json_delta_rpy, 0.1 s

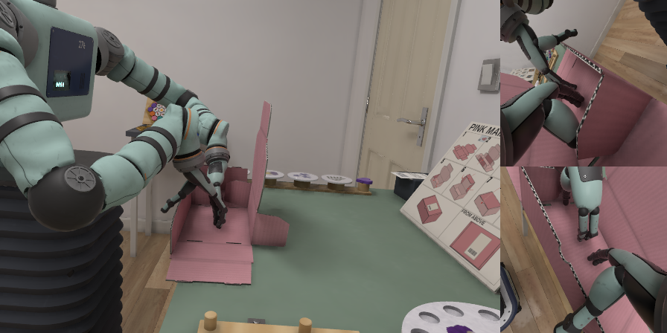R 367 -52 828, -30 -13 -95, 88 35 -33, 81, tips 11 -20 98, 18 100 98, 2 102 98. L 419 65 814, 26 -1 -97, -1 100 -1, 71, tips 10 2 104, 16 -83 105, 4 -80 105. Base. Camera 480 -812 1117, 1 98 -21, 100 1 8

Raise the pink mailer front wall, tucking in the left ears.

{"left": {"grip": 0.85}}
